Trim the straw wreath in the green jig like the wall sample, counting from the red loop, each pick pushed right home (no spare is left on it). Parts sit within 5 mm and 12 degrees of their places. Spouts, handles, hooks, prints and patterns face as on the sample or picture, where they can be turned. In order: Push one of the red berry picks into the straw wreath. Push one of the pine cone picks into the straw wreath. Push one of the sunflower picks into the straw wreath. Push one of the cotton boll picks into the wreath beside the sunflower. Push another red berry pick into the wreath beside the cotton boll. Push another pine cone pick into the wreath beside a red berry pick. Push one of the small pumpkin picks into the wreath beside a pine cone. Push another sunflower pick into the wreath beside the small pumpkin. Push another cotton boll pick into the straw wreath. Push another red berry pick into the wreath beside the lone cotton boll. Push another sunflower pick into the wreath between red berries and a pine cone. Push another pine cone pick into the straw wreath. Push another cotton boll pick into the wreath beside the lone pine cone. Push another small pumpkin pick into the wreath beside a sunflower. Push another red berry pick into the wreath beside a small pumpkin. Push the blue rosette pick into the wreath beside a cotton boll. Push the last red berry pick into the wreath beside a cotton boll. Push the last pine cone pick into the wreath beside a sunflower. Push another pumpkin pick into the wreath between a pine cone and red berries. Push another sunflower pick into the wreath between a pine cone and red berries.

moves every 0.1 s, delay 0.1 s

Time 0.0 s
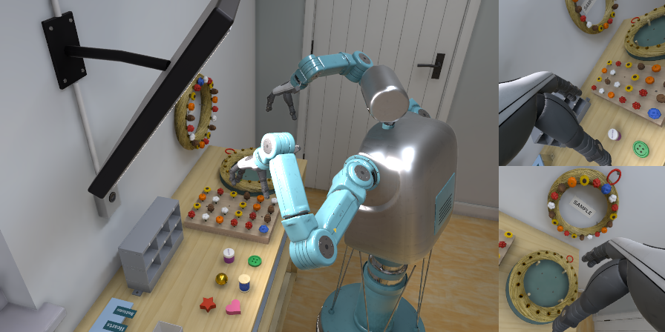C534 R527679600500600500423500564096t515488623i521606624m504606625e601647632 L499691500500600500577500436096t515512623i521394624m504394625e538692436

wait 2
R500501500 L500501500
Re501497501 Le504496497
Re501495501 Le507493496
R500500500e502493501 Le508491495
Re502494501 Le509491495
Re502492501 Le510489494
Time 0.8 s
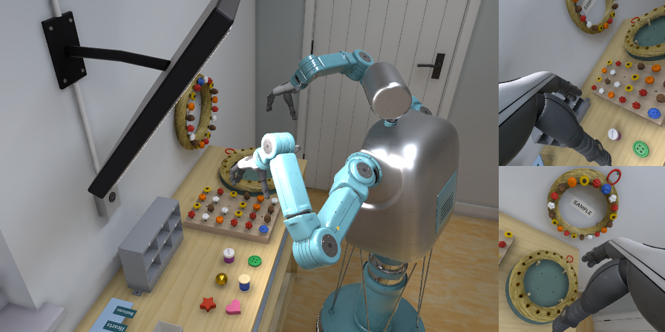C534 R527679600500600500423500564096t515488623i521606624m504606625e601644632 L499691500500600500577500436096t515512623i521394624m504394625e541689434

Re502491501 Le511488494
Re502489500 L500501500e512486493
R500502500e502489500 Le512484493
Re502488500 Le512483493
Re502488500 Le512482493
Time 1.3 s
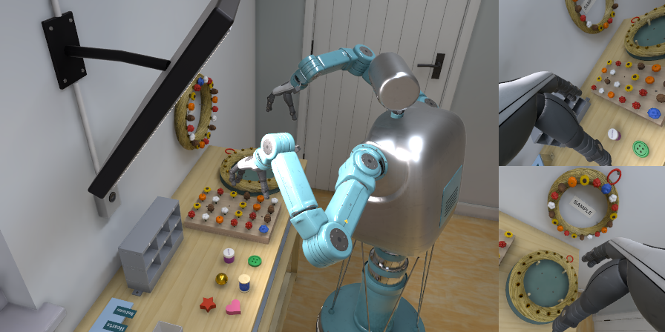C534 R527679600500600500423500564096t515488623i521606624m504606625e602638632 L499692500500600500577500436096t515512623i521394624m504394625e547681430

Re502488500 Le511482494
Re502488500 Le511482494
R500500500e502487499 Le510480494
Re501489499 L500500500e509482495
Re501489499 Le508482495
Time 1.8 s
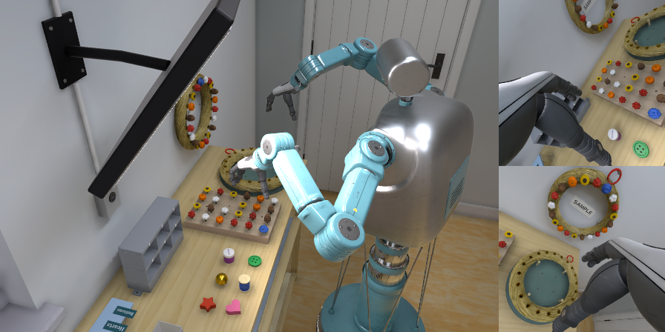C534 R527680600500600500423500564096t515488623i521606624m504606625e603632632 L499692500500600500577500436096t515512623i521394624m504394625e552672427

Re501489499 L500499500e507482496
R500500500e501490499 Le507483496
Re501490499 Le506483497
R500499500e501490499 L500499500e505483497
Re500492499 Le504485497
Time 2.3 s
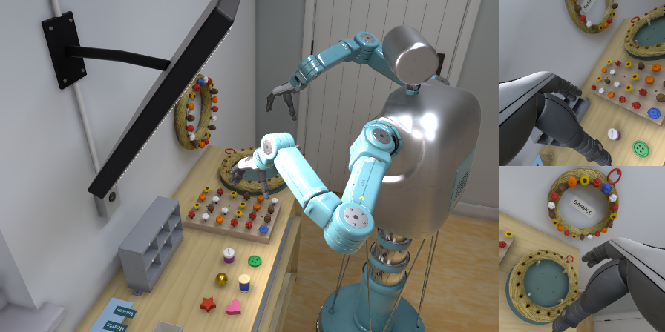C534 R527679601500600500423500564096t515488623i521606624m504606625e603627631 L499691500500600500577500436096t515512623i521394624m504394625e555662425

Re500494499 Le503489498
Re500495499 Le502492499
R500499500
hold
hold
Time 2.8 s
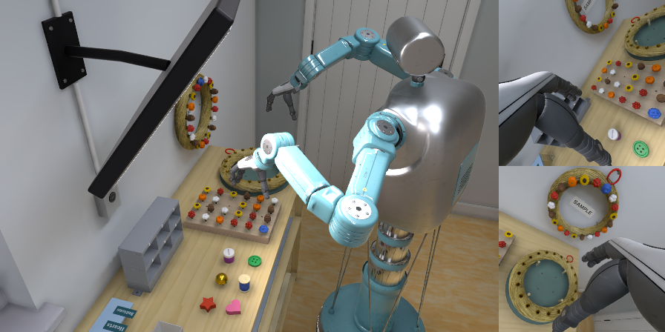C534 R527679600500600500423500564096t515488623i521606624m504606625e603625631 L499691500500600500577500436096t515512623i521394624m504394625e556659425

hold
B500500501
B501504507
B503511518
B504519531
B505527544
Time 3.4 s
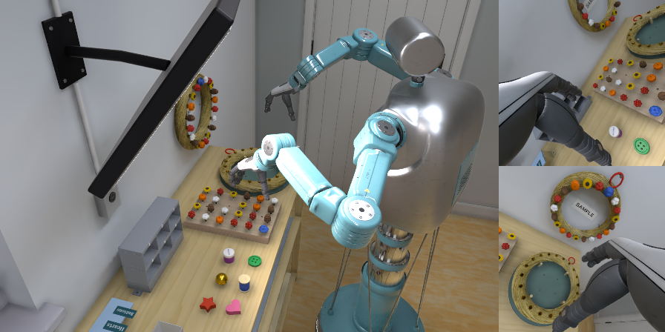C534 R523679595500600500421500561096t515488623i521606624m504606625e595624627 L498691494500600500579500439096t515512623i521394624m504394625e558659418

B506533555
B507538563
B508542569
B508544572
L500500499 B508544574
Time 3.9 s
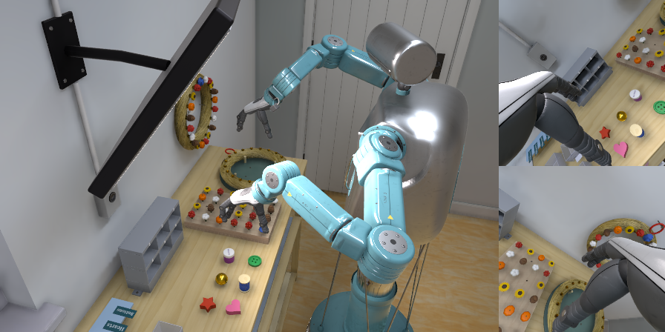C534 R496679554500600500409500541096t515488623i521606624m504606625e558624600 L495691450500600500591500459096t515512623i521394624m504394625e572659389

B508544573
B507542570
B506538563
B506533555
B506527545
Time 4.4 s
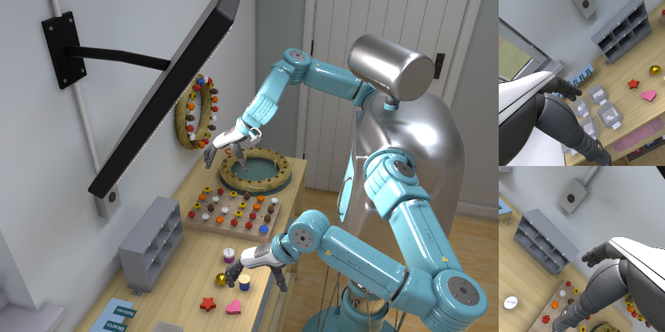C534 R478679498500600501401500514096t515488623i521606624m504606625e527624564 L506691397500600500599500486096t515512623i521394624m504394625e595659364

B504520534
B503512521
B501505509
hold
hold
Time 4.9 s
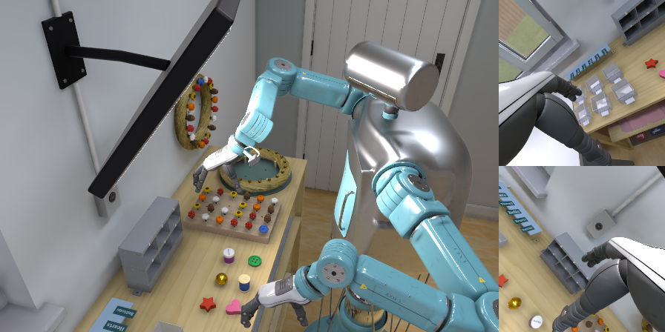C534 R476679483500600501400500507096t515488623i521606624m504606625e520624552 L512691385500600500600500493096t515512623i521394624m504394625e602659357

hold
hold
hold
hold
Ri501500500m501500500
Ri502500500m502500500
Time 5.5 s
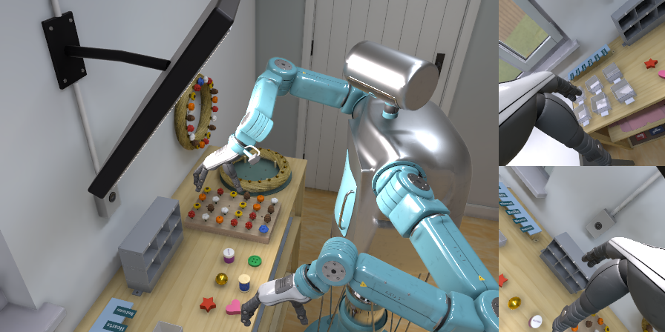C534 R476679483500600500400500507096t515488623i521606624m504606625e520624553 L512691385500600500600500493096t515512623i521394624m504394625e602659357

Ri502500500
hold
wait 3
R497505505t500502501i501494501m500497500
R494511511500499500500t500508501i501489501m500492500
R490518519500497500500t500512501i500486501m500488500
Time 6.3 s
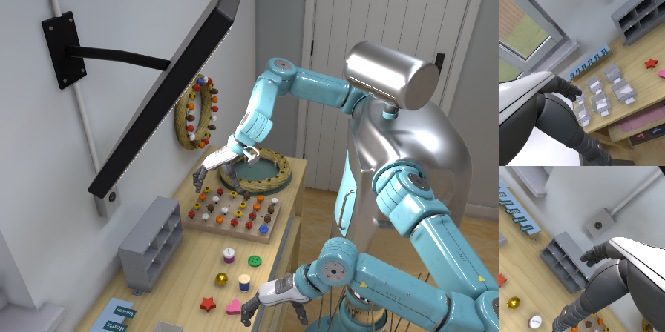C534 R475681485500600500400500507096t515490624i524599625m506603625e520626554 L512691385500600500600500493096t515512623i521394624m504394625e602659357

R487522524500496500500t500513501i500488500m500488500
R485526528500494500500i500489500m500488500
R483528530500493500500i500489500m500488500
R482530531500493500500t500503498i500489500m501488500e503516528
R482530531500493500500t500507499i500488500m501488500e504516526
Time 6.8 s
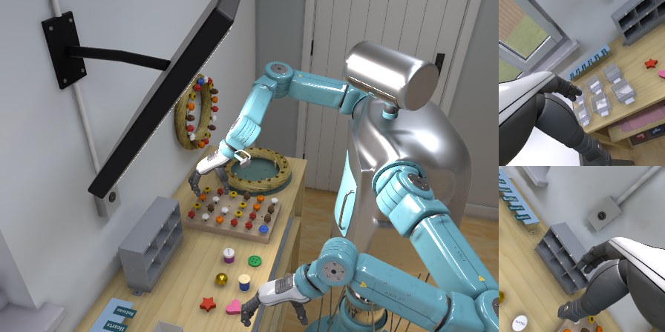C534 R467695500500600500400500496063t515504625i524580626m506583625e520634568 L512691385500600500600500493096t515512623i521394624m504394625e602659357

R483530532500492500500t500510500i500489500m500488500e505518526
R483531532500492500500t500511500i500494500m500493500e506519525
R482530532500492500500t500511500i500497500m500495500e506517521
R482530532500492500500t500511500m500497500e506517518
R482530532500492501500t500502499i500497499m500497499e506517516
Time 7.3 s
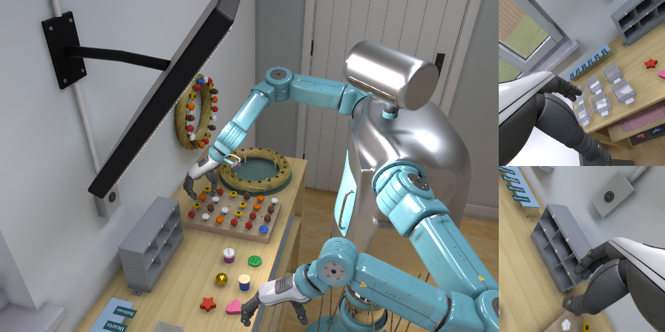C534 R458711517501600501402501481036t515520625i524570626m507571625e523643579 L512691385500600500600500493096t515512623i521394624m504394625e602659357

R482530531499492501500t501512497i499492498m500491497
R482531531499492500500t500503500i500501500m500499500
R483531531500492500500t500508499i500498500m500498500
R484531530500492500500t499498502i500504501m500504502
R485530528500493501500t499498501
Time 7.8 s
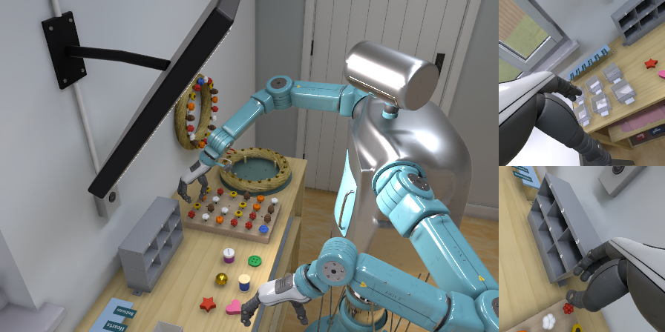C534 R449727533501600500406500467025t516527624i524567625m507567625e525653583 L512691385500600500600500493096t515512623i521394624m504394625e602659357

R486529524500494501500
R489528519500495500500m500501500
R492525514500496500500t500499500
R494521510
R497515506501499501500
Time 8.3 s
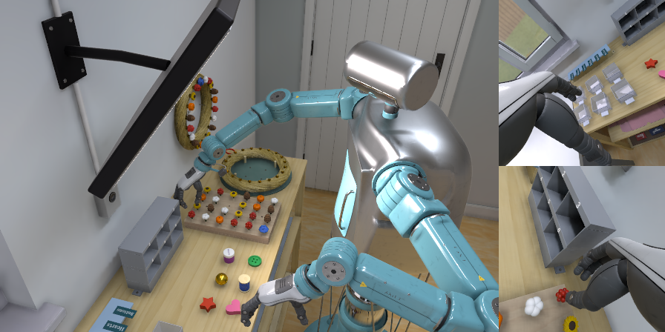C534 R444741542500600499408500460030t515524625i523569625m507570625e526664580 L512691385500600500600500493096t515512623i521394624m504394625e602659357

R499510502
R499505501
hold
R500500500
hold
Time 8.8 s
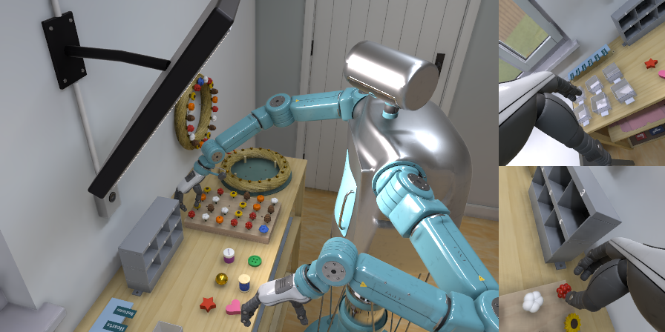C534 R443743543500600500409500459030t515524624i523569625m507570625e526666579 L512691385500600500600500493096t515512623i521394624m504394625e602659357

R500500500
hold
Re503508501
Re505515501
Re506517501
Re506517500
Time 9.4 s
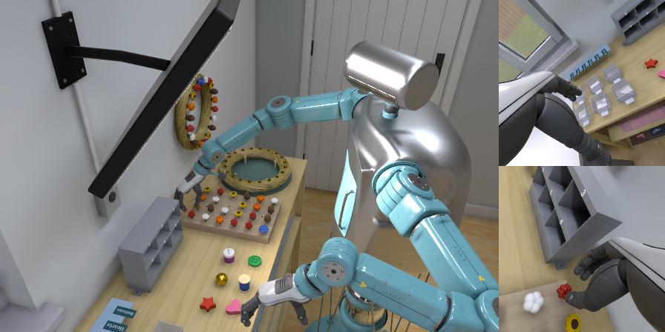C534 R443743543500600500409500459030t515524625i523569625m507570625e527671580 L512691385500600500600500493096t515512623i521394624m504394625e602659357

Re506518499
Re506518497
Re506517496
R499499500e506517494
Re506517493
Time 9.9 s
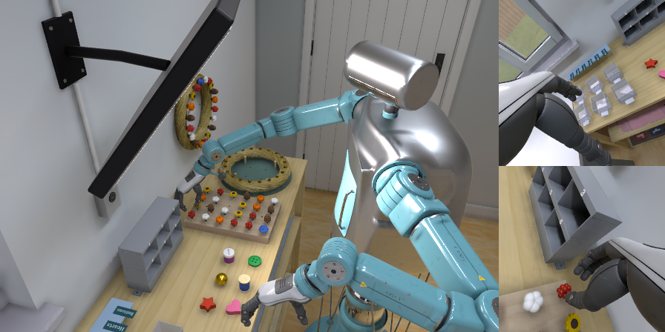C534 R443743543500600500409500459030t515524625i523569625m507570625e531680578 L512691385500600500600500493096t515512623i521394624m504394625e602659357

R500500500e506517491
Re506516490
Re505515489
Re504514488
hold
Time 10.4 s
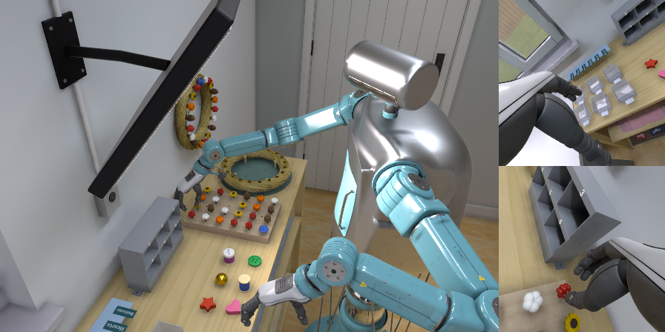C534 R443743543500600500409500459030t515524625i523569625m507570625e533688573 L512691385500600500600500493096t515512623i521394624m504394625e602659357

hold
hold
R500507501500504500500
R500514501500508500500
R500520500500512500500
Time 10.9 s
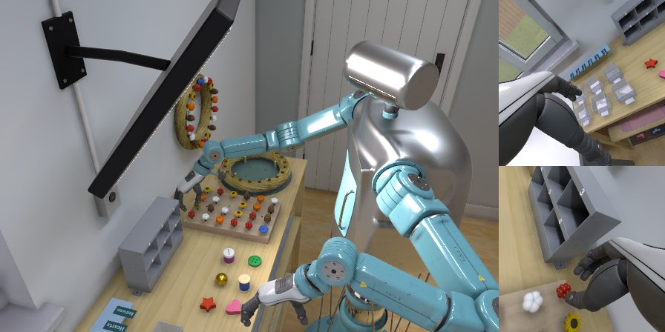C534 R443745543500600500407500463030t515524625i523569625m507570625e534690571 L512691385500600500600500493096t515512623i521394624m504394625e602659357

R500520500500513500500
R500517499500510500500
R500510500500506500500
R500505500
hold
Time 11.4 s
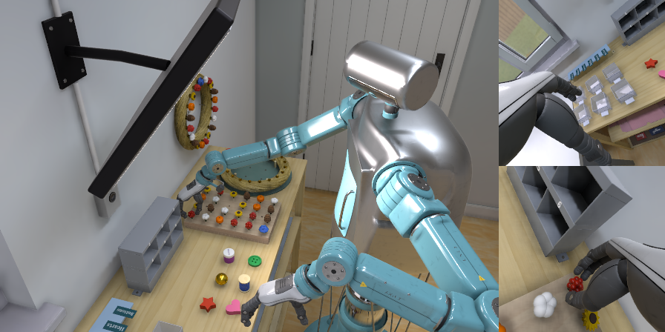C534 R443753543500600500402500479030t515524625i523569625m507570625e535692568 L512691385500600500600500493096t515512623i521394624m504394625e602659357

hold
hold
Rt500506500i500495500m500495500
R501499499
Ri500495500m500495500
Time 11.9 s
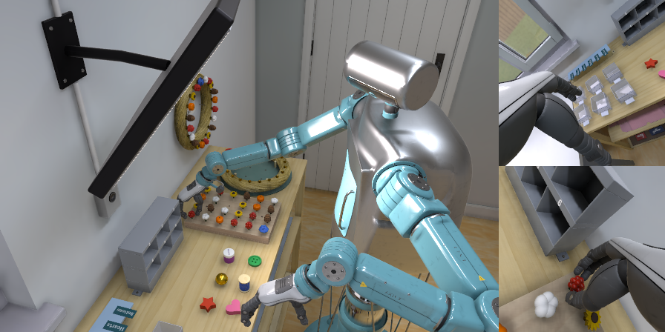C534 R443753543500600500402500479026t515526625i523567626m507567625e535692568 L512691385500600500600500493096t515512623i521394624m504394625e602659357

Rt500499500i500495500m500495500
Rt500502499i500499499m500499499
Rt502515496i499494498m499494498
R500501500t503529490i499489496m499490495
Rt504536485i498484494m499485493
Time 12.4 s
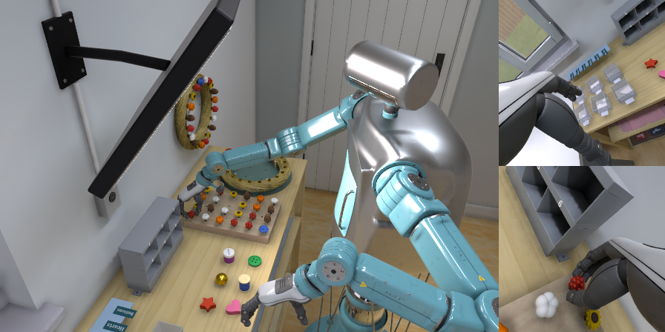C534 R443753543500600500402500479020t515529624i523564625m506564625e535693568 L512691385500600500600500493096t515512623i521394624m504394625e602659357

Rt504534485
R499497500500501501500i497484494m499484493
R499487500
R500474500
R501461505500501500500
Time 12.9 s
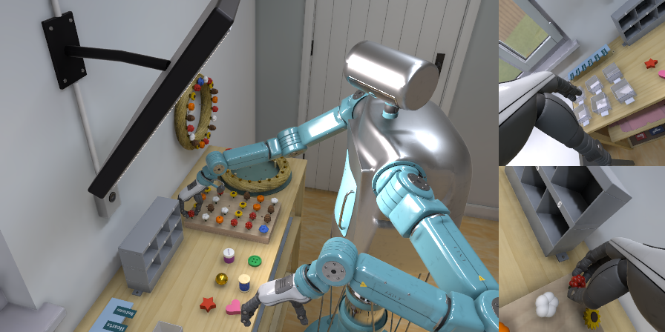C534 R444750543500600500402500479017t515531624i524563625m505563625e536692570 L512691385500600500600500493096t515512623i521394624m504394625e602659357

R503457513500502500500
R509468530500505500500
R514483545500508499500
R517495553500509499500
R516498554500509500500
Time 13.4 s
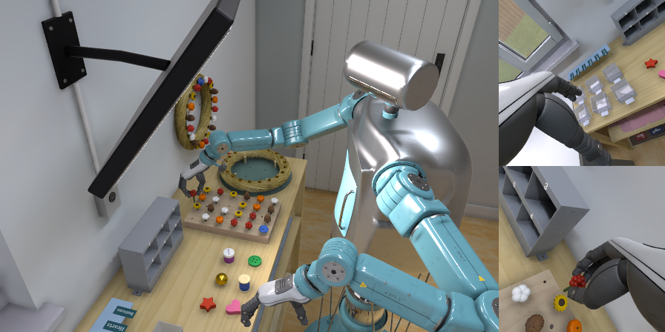C534 R449735560500600500401500490017t515531624i524563625m505563625e542691584 L512691385500600500600500493096t515512623i521394624m504394625e602659357

R517501554500509500500
R517500554500509500500t503532486i497483494m501484493
R517500554500509500500
R516500554500509500500
R516500554500509500500
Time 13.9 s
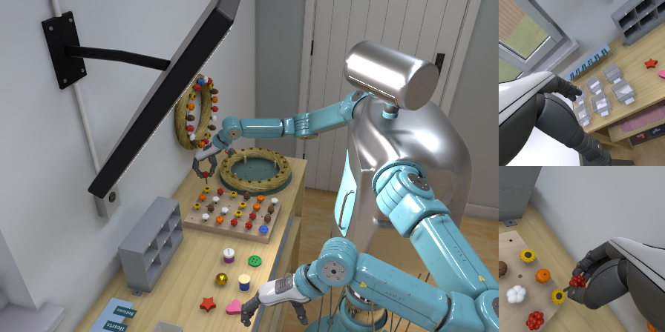C534 R457735585499600500400499504018t515531624i524563625m506564625e554690598 L512691385500600500600500493096t515512623i521394624m504394625e602659357

R516500554500509499500
R517500554501509499500
R516500554501509500500
R516500554500509500500
R517500554500508500500
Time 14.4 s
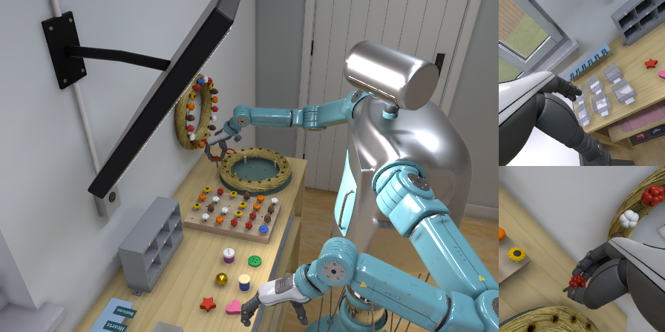C534 R465735613500600500402500521018t515531624i524563625m506564625e562686607 L512691385500600500600500493096t515512623i521394624m504394625e602659357

R516500551500508500500
R515501548500507500500
R512503540
R509505531501502500500
R506506519
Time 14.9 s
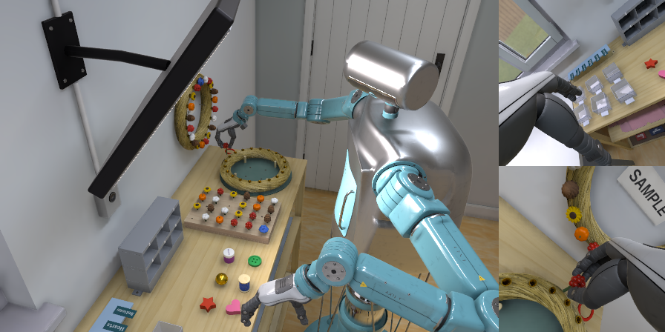C534 R473736638500600500405500531018t515531624i524563625m506564625e565683611 L512691385500600500600500493096t515512623i521394624m504394625e602659357

R503507510
hold
hold
hold
R500504499
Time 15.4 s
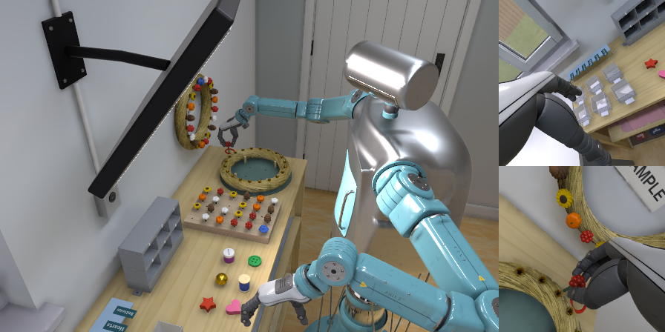C534 R474738642500600500405500532018t515531624i524563625m506564625e565683611 L512691385500600500600500493096t515512623i521394624m504394625e602659357

R501507498499500500500
R501511498
R500512499
R500515500
R500516501
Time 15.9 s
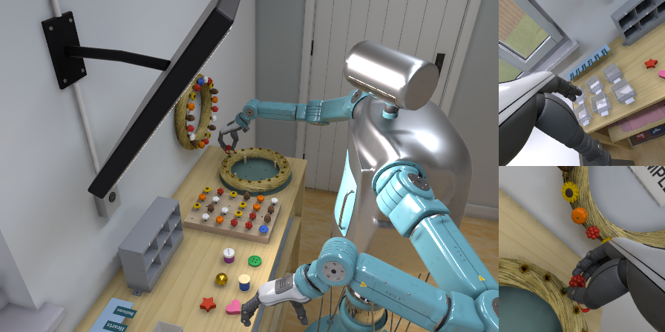C534 R474743641500600500405500532018t515531624i524563625m506564625e564685609 L512691385500600500600500493096t515512623i521394624m504394625e602659357

R500517500
R501521499
R501525500
R502527500
R502524499
